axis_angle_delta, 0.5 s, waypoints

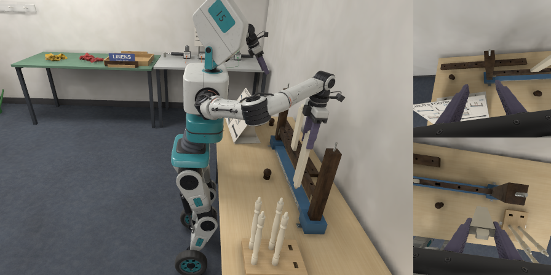R 460 -355 412, -2 0 -100, -1 -100 0, 51. L 399 323 520, 50 5 -86, 9 -100 -1, 65. Base. Camera 36 -1308 958, 1 87 -49, 100 0 3

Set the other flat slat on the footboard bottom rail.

right position: 6.5 18.9 2.2; rotation: -0.02 -0.89 0.46 0.8; gripper: 4.1
left position: 0.0 0.0 0.0; rotation: -0.96 0.02 -0.27 0.1
base: 0.0 0.0 0.0
